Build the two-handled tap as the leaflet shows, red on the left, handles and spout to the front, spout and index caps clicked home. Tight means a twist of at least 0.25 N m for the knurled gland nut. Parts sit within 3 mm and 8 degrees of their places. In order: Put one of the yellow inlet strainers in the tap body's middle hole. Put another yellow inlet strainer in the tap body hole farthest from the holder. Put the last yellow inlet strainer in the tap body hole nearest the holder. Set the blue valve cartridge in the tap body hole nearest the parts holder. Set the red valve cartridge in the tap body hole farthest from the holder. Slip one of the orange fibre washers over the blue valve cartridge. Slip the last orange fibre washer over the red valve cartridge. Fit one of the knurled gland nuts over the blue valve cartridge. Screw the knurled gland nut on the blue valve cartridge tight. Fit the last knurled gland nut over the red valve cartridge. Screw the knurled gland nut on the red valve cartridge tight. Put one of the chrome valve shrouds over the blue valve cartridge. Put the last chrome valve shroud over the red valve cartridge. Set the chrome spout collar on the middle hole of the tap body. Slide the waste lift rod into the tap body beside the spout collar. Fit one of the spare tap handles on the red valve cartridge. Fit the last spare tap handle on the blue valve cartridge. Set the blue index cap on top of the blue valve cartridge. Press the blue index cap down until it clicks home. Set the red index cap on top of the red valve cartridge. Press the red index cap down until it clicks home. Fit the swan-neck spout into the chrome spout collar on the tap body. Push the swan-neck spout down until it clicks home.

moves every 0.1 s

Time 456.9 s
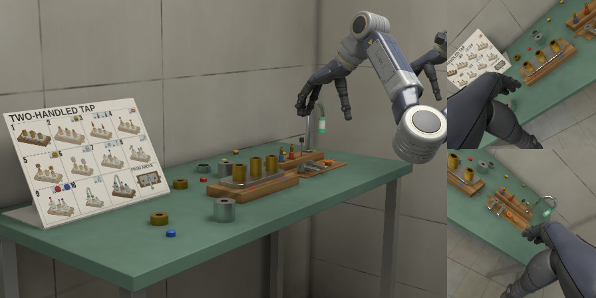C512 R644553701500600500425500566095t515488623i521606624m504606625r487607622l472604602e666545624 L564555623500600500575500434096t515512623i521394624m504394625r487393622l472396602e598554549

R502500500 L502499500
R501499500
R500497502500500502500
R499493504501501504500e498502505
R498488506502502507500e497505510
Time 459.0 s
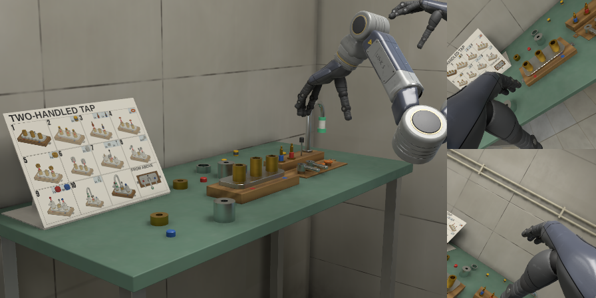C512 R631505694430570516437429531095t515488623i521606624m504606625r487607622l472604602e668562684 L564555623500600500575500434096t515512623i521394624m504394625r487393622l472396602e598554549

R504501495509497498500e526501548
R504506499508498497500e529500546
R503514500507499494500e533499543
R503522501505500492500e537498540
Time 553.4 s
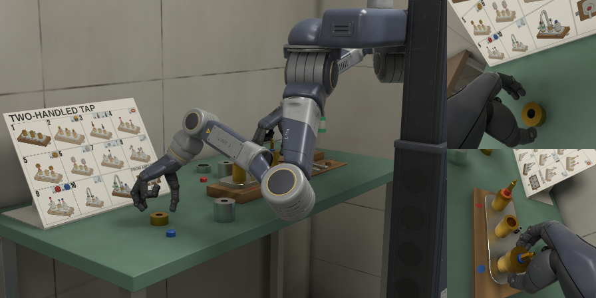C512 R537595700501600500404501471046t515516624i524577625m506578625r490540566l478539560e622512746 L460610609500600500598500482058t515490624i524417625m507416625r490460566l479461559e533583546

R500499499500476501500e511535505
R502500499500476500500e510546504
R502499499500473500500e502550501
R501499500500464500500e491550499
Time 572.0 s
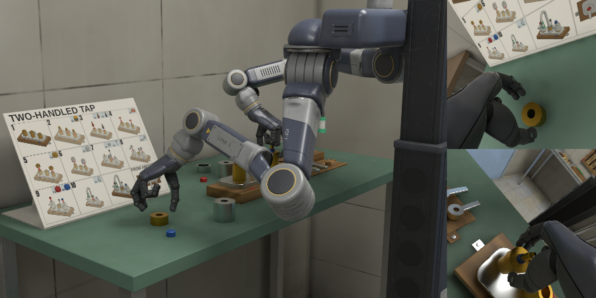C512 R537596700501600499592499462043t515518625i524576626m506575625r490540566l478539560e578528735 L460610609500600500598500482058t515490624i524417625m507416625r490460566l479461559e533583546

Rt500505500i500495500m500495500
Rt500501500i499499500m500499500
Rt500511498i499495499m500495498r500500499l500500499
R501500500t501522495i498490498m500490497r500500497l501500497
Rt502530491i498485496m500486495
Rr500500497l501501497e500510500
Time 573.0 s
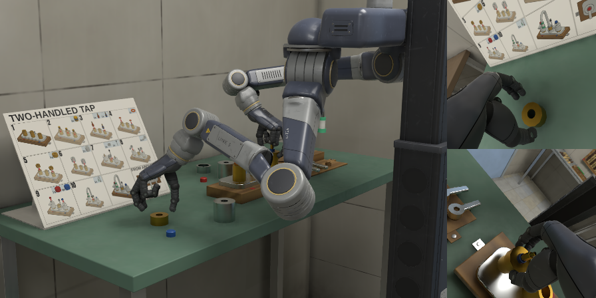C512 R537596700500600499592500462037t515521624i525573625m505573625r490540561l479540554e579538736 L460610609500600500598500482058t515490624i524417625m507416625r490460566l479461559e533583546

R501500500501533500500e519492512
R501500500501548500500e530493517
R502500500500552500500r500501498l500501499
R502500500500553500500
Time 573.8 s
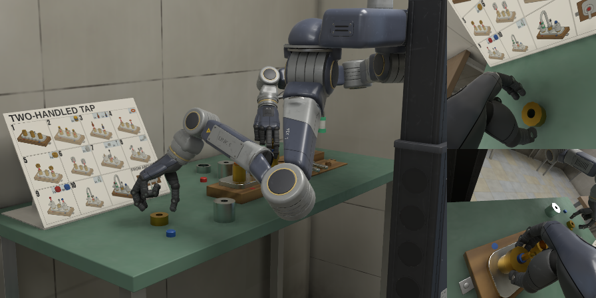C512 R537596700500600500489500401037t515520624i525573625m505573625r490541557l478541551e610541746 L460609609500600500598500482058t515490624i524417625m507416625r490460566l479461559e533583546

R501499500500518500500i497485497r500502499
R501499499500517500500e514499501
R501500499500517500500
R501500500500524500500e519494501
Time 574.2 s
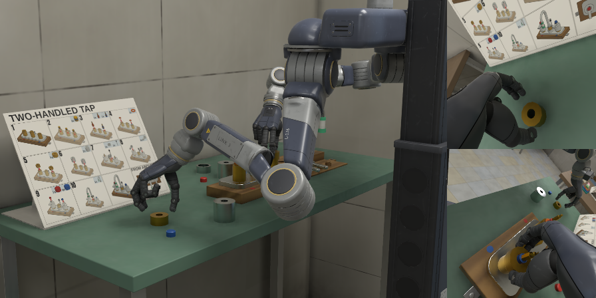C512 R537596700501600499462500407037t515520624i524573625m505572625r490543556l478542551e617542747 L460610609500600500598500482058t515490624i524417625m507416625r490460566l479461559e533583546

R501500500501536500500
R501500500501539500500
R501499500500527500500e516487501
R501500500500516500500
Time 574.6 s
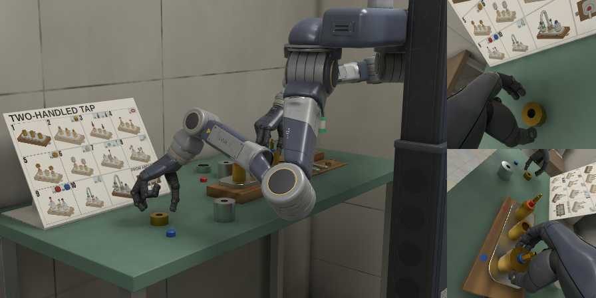C512 R537596700500600500423500436037t515520624i524573625m505573625r490543556l478542551e627536747 L460609609500600500598500482058t515490624i524417625m507416625r490460566l479461559e533583546

R500500500500512500500
R501499500500511500500
R501500500500511500500e502489501
R501500500500511500500
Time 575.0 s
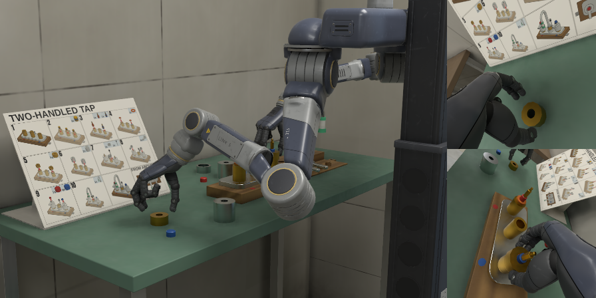C512 R537596700500600499413500451037t515520624i524573625m505572625r490543556l478542551e628533747 L460610609500600500598500482058t515490624i524417625m507416625r490460566l479461559e533583546

R501500500501511500500e501498500
R501500500501511500500
R501500500500512499500
R501500500500520499500e498504500
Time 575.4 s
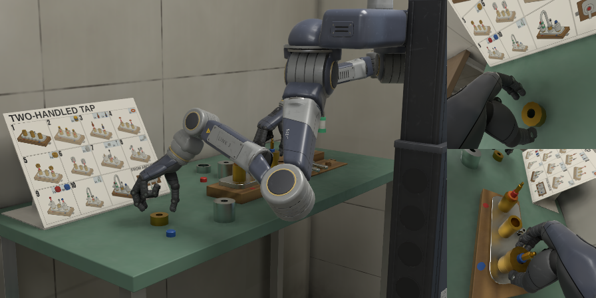C512 R537596700500600500406500466037t515520624i524573625m505572625r490543556l478542551e629532747 L460610609500600500598500482058t515490624i524417625m507416625r490460566l479461559e533583546

R501500499500529499500
R501500499500534500500
R501500500501540500500
R501500500501546500500
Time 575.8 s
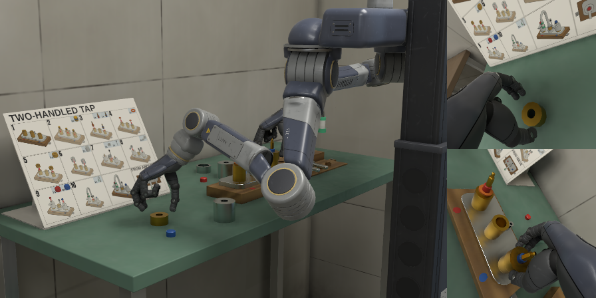C512 R537596700500600500401500516037t515520624i524573625m505573625r490543556l478542551e624541747 L460610609500600500598500482058t515490624i524417625m507416625r490460566l479461559e533583546

R500500500500545500500e453526493
R500500500500540500500
R501500500500537499500
R501500500500536499500e456512487
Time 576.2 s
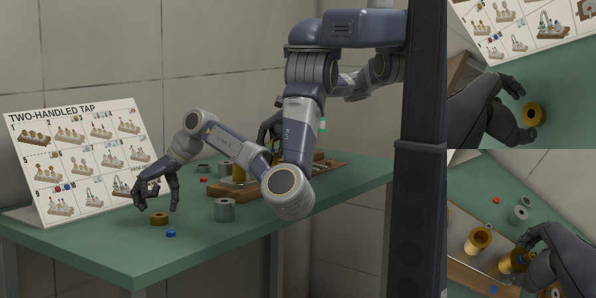C512 R537596700500600499430500571037t512520624i524572625m506573625r490543556l478542551e605552742 L460610609500600500598500482058t515490624i524417625m507416625r490460566l479461559e533583546

R502500500500535499500e456495489
R502500500500535499500e458485490
R502499501501525499500t511529492m500485496e470486492
R502499501500511499500
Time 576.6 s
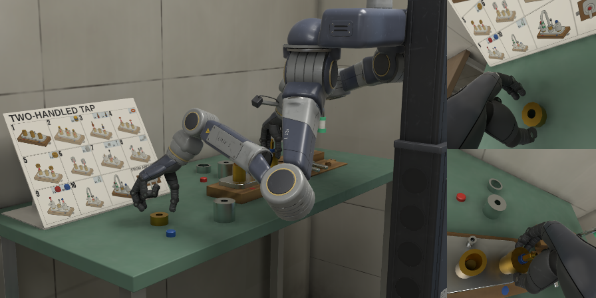C512 R536596700500600500469500595036t507521623i525571625m506574625r490543556l478542551e588548738 L460610609500600500598500482058t515490624i524417625m507416625r490460566l479461559e533583546

R503499501t515529492m500484495
R503499501500501500500
Rt516529492
Rt514527493i497488497m499486496
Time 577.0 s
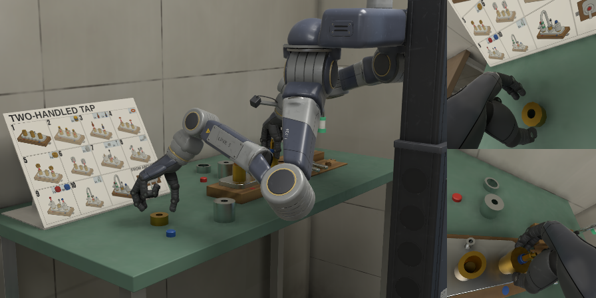C512 R537596700500600500470500596036t509521624i525571625m507574625r490543556l478542551e588548738 L460610609500600500598500482058t515490624i524417625m507416625r490460566l479461559e533583546

Rt506512498i498494499m499493498 L502504501e492485487
Rt498500500i500501500m500501500 L504510501t500497500i500502500m499502500e488475479
Rt498498500i500502500m500502500 L504513500t500494500i500505500m499505500e492480484
Rt499498500i500503500m500503500 L503513500i500505500e495488491
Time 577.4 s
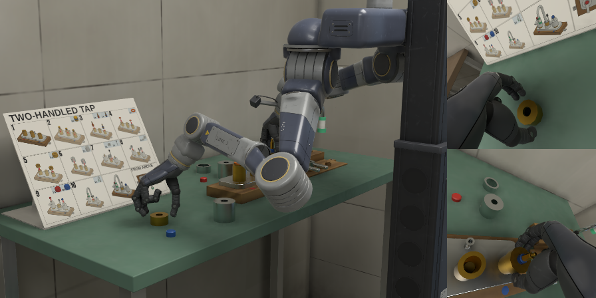C512 R537596700500600500471500596040t509518624i525573626m507575626r490543556l478542551e588548738 L461614610500600500598500482054t515488624i524419625m506418625r490460566l479461559e530576539

Rt500497500i500503500m500504500 L502509500t500495500i500505500m500505500e497493495
Rt502496500i499504500r500499502l500499502 Lt500496500i500505500m500505500e498498499
Rt504498500m500501500r500498506l500499503 Lt500496500i500505500m500505500
Rt505500500i499501500r500499504l501497504 Lt500496500i500504500m500505500
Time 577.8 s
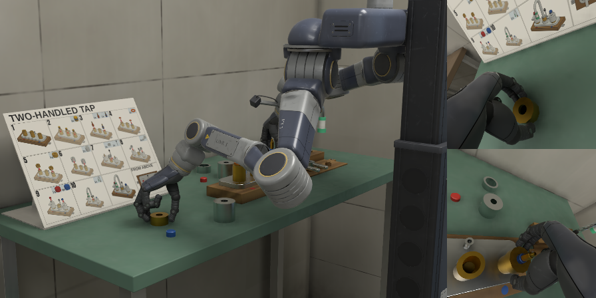C512 R537596700500600500471500596047t510515624i525577626m507579626r490542557l478541552e588548738 L461616610500600500598500482044t515483624i524424625m506424625r490460566l479461559e529574538

R501492500m499499500r500497504l501499505e498490502 Li500499500m500505500
R501481500r500498504l500500503e496479504 Lt500499500i500501500m500501500
R501474499t502501501l500500503e494467505 Lt501488498i499506499m500505498r500500499l500500499
R501471499e495461505 Lt502477495i499512498m500510496r500500497l501500497
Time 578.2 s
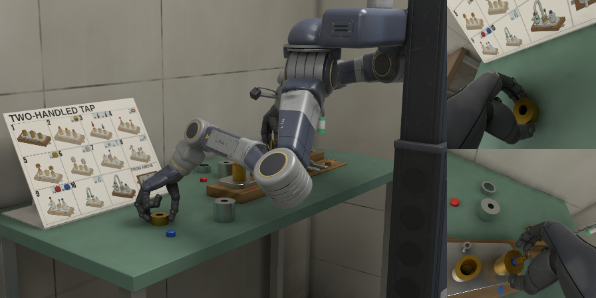C512 R537591700500600500471500596046t514516624i524577626m506578626r490539563l478540557e586539739 L461616610500600500598500482042t515482624i524425625m506426626r490460566l478461559e529574538

R501472500t501500500r500500502l500500502e497461503 L501499500t502471492i499514497m500513495
R501475500e500466502 Lr500500497
R502484500r500501501e501479501 Lt502472492i498515497m500514496r500500497l500500498
R502494500r500501501l501500501 Ll500500498
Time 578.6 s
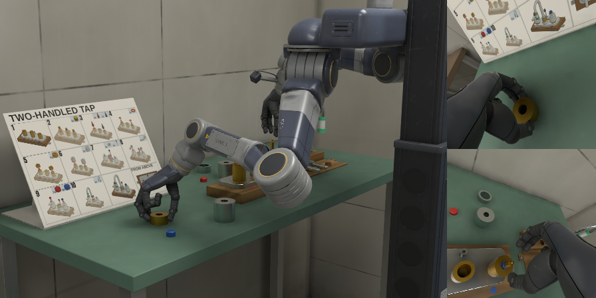C512 R537579700500600500471500596046t515516624i524577626m506578626r490539565l478540559e585525740 L461616610500600500598500482038t515479624i524427625m506427625r490460562l479461556e529574538

Lr500500497l500500498
Lr500500497l501499498
Rt500498500i500502500m500501500
R503494507500496500500t500490500i500510500m500510500e513486506 L502490502i498514497r500499498l500499498
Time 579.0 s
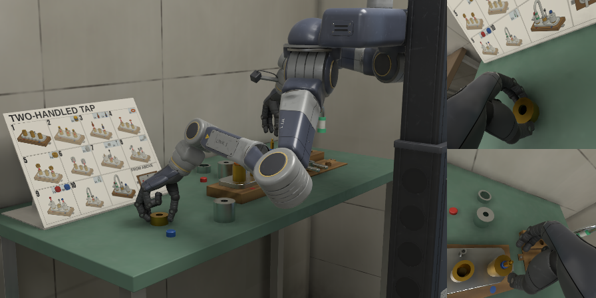C512 R537579700500600500471500596046t515516624i524577626m506578626r490540566l479539560e585525740 L461616610500600500598500482038t515480624i524427625m506427625r491460559l479460553e530574538

R506486517500490500500t500489500i500511500e531466510 L505477504
R510478527500484500500e553459514 L514470514
R513472535500479500500e571472514 L524470527500499500500t503472492r499499499l500499499
R514470538500476501500t500499500m500501500e578501512 L530473535
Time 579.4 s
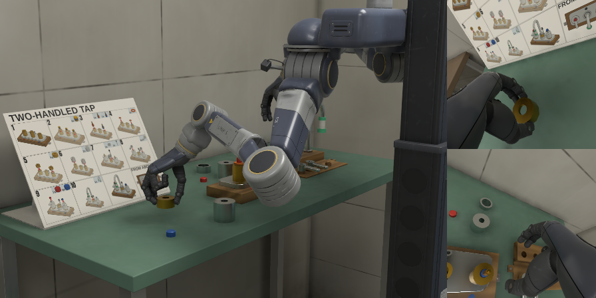C512 R540570711501600500450500587067t515505624i524588626m506588626r490540566l479539560e607511745 L466605616500600500598500482038t515480624i524427625m506427625r490459557l479459552e523573541

R514470539500476501500e574524507 L532475538500499500500
R512475534500480500500e558524501 L532476538500498500500r500499499
R509481525500485500500 L531477536500498500500
R505488514500491500500 L527480531
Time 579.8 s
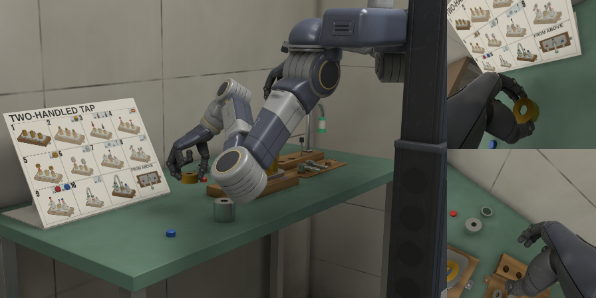C512 R545559726500600499426500568067t515505624i524588626m506588626r490540566l479539560e633519746 L480594633499600500599501485038t515480624i524427625m506427625r490458556l478458552e506577558

L523484525500499499500e469497542
L519486521e464479534
L519485521e450449529
L521484524500499500500e446427536
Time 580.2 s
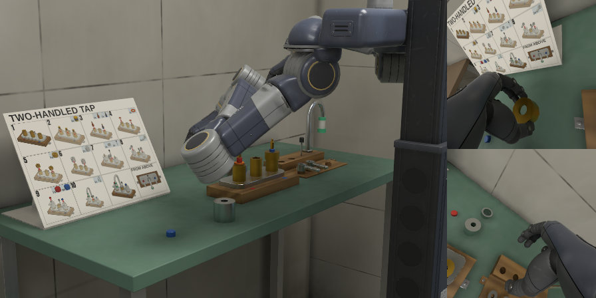C512 R545558727500600500424500565067t515505624i524588626m506588626r490540566l479539560e635520746 L488588643500600500599500486038t515480624i524427625m506427625r490458556l478458551e489566573

L523482527e458424548
L527480531500499500500e473430559
L531478534500498500500e486438565
L532477536e499445566
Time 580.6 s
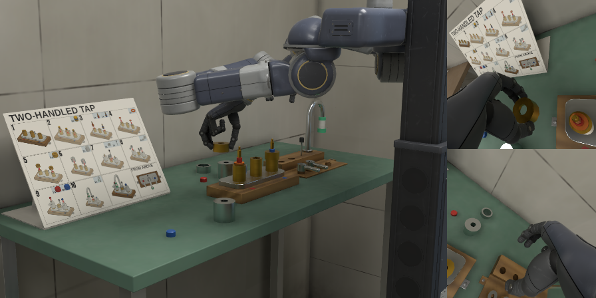C512 R545558727500600500425500566067t515505624i524588626m506588626r490540566l479539560e635519746 L501579658499600500599501488038t515480624i524427625m506427625r490458556l478458551e475535599

L532480537500499499500e510452561
L526493529500499499500e512464544
L516510516e509481525
L506515505e504495510
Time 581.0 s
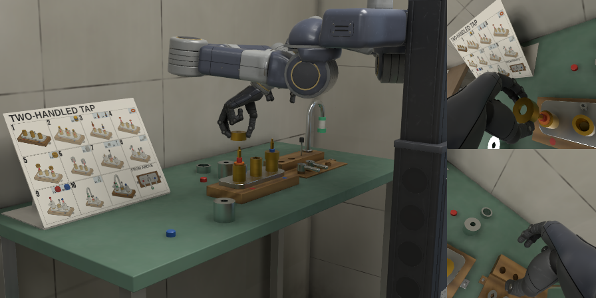C512 R545558727500600499425500566067t515505624i524588626m506588626r490540566l479539560e635520746 L512577670499600499599500490038t515480624i524427625m506427625r490458556l478458551e479520619

L501507500e501498502
hold
hold
hold
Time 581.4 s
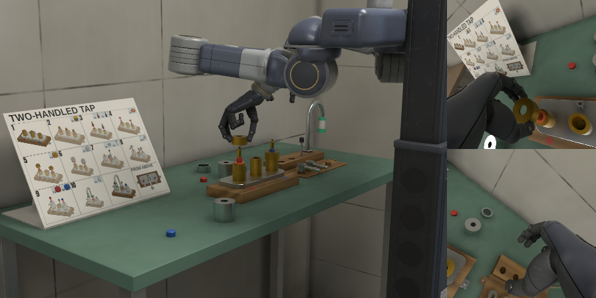C512 R545558727500600500425500566067t515505624i524588626m506588626r490540566l479539560e635520746 L512579671500600499599500490038t515480624i524427625m506427625r490458556l478458551e480519620

hold
hold
L500500498
hold
hold
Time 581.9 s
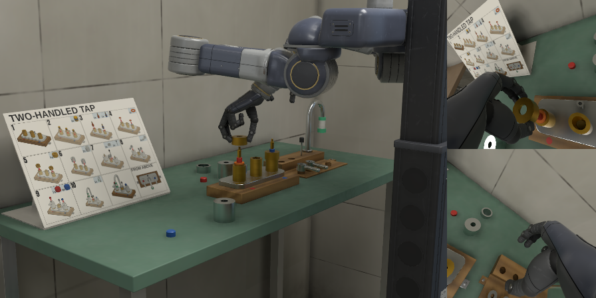C512 R545558727500600500425500566067t515505624i524588626m506588626r490540566l479539560e635520746 L512579671500600500599500489038t515480624i524427625m506427625r490458556l478458551e480519620

L500500499
L500505498e500494499
L500512498501500500500e502488500
L501517498e503490503
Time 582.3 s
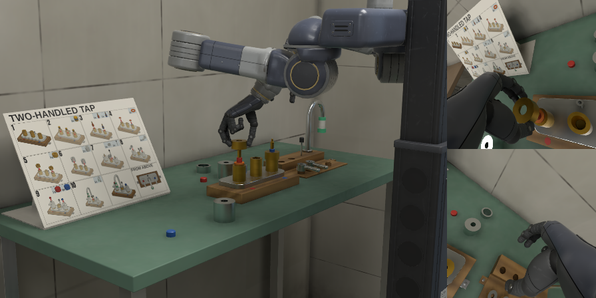C512 R545558727500600499425500566067t515505624i524588626m506588626r490540566l479539560e635520746 L511583670500600500599500489038t515480624i524427625m506427625r490458556l478458551e480517620

L501521498e503494505
L500520499e502499505
L500516499
L501512499
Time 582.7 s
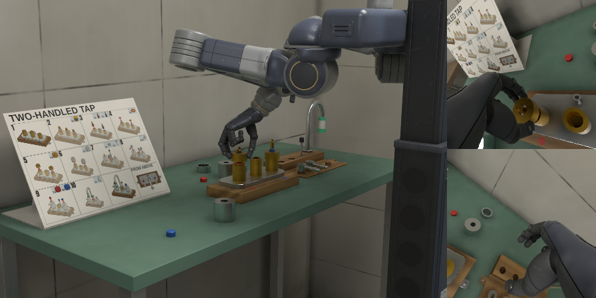C512 R545558727500600500425500566067t515505624i524588626m506588626r490540566l479539560e635520746 L511591670500600500599500489038t515480624i524427625m506427625r490458556l478458551e481516622

L500508499
L500507499
L501507499
L501504499
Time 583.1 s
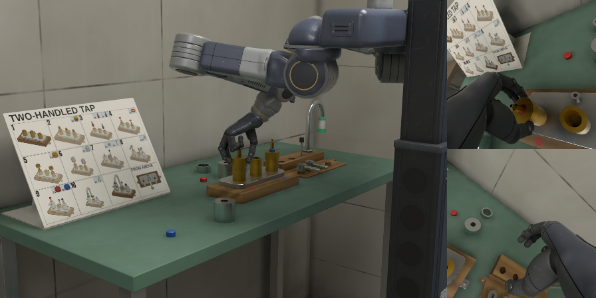C512 R545558727500600500425500566067t515505624i524588626m506588626r490540566l479539560e635520746 L511594670500600500599500490037t515479624i524427625m506427625r490458556l478458551e481519623

hold
hold
L501502499500507500500
L501502499500516500500e497493489
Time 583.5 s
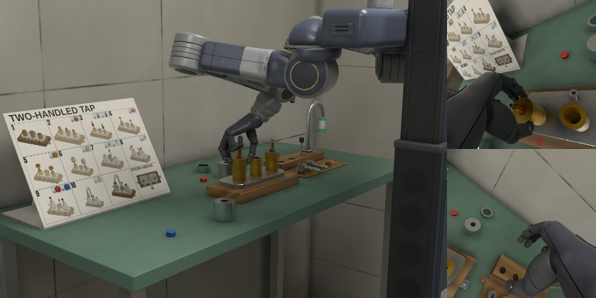C512 R545558727500600499425500566067t515505624i524588626m506588626r490540566l479539560e635520746 L512594670500600500598500482038t515480624i524427625m506427625r490458556l478458551e480519622

R500499499 L500501499500524500500
L501499499500530500500e493485473
L501500499500533500500
L501500499500531500500e496486468
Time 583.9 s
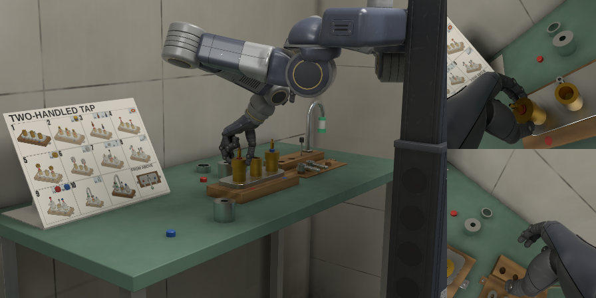C512 R545558727500600500425500566067t515505624i524588626m506588626r490540566l479539560e635519746 L511595670500600500580500441038t515480624i524427625m506427625r490458556l478458551e478513611

L501499499500518500500
L501499499501506500500
hold
hold
hold
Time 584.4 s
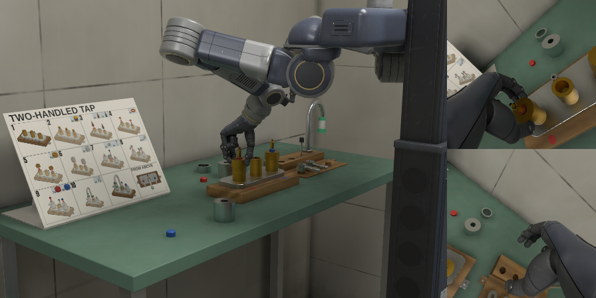C512 R545558727500600500425500566067t515505624i524588626m506588626r490540566l479539560e635519746 L511595670500600501574501432038t516480624i524427625m506427625r490458556l478458551e477511605

hold
Le498509497
Le495525492
Le493538487
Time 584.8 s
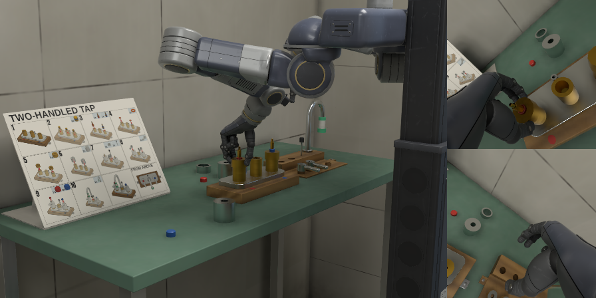C512 R545558727500600500425500566067t515505624i524588626m506588626r490540566l479539560e635520746 L511595670500600501574500432038t516479624i524427625m506427625r490458556l478458551e476516603

Le495541487
Le498544487
Le501545488
Le504542490
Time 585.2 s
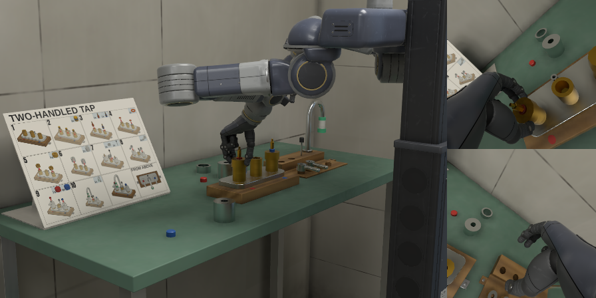C512 R545558727500600500425500566067t515505624i524588626m506588626r490540566l479539560e635520746 L511595670500600501574500432038t516479624i524427625m506427625r490458556l478458551e475535597

Le507540492
Le510541493
Le512541493
Le515540495
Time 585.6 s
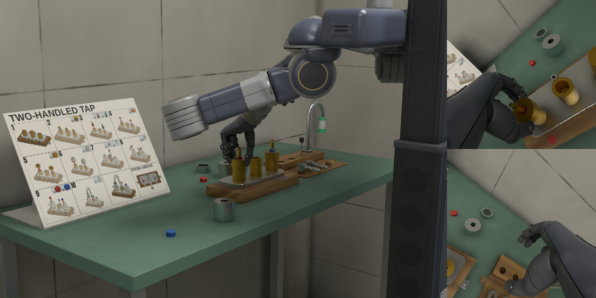C512 R545558727500600500425500566067t515505624i524588626m506588626r490540566l479539560e635520746 L511595670500600501574500432038t516479624i524427625m506427625r490458556l478458551e479553594

Le517538496
Le520537497
L501500500500513500500e513521483
L501500500499534500500
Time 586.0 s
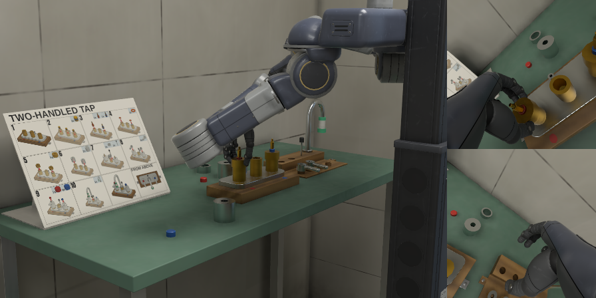C512 R545558727500600500425500566067t515505624i524588626m506588626r490540566l479539560e635520746 L511595670500600500568500427038t515480624i524427625m506427625r490458556l478458551e486567589

L501500499500546500500
L501500499500548500500
L502500499500546500500e492468471
L502500499500543500500e485451485
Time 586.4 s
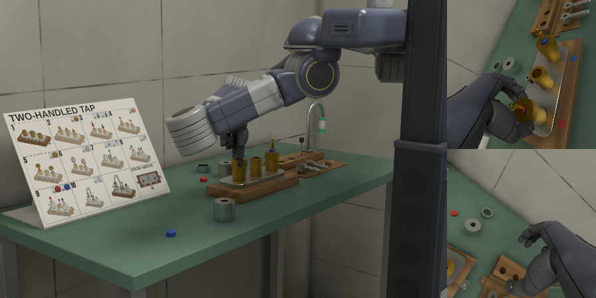C512 R545558727500600500425500566067t515505624i524588626m506588626r490540566l479539560e635520746 L511595670500600500497500400037t515479624i524427625m506427625r490458556l478458551e484556573

L502500499500541500500e485453497
L501500499500540500500
L501500499500540499500
L501500499500543499500
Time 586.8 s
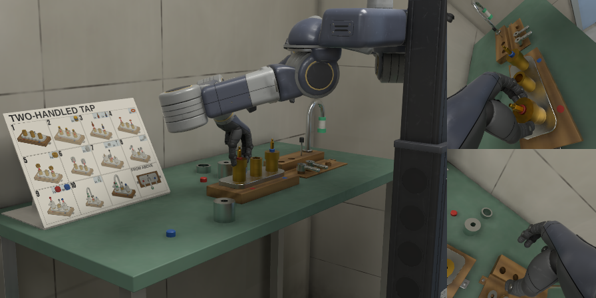C512 R545558727500600500425500566067t515505624i524588626m506588626r490540566l479539560e635520746 L511595671500600500440500420037t515479624i524427625m506427625r490458556l478458551e479545574

L502500498500547500500e494504533
L502500498500549500500
L502500498500550500500e495497546
L501500498500550501500
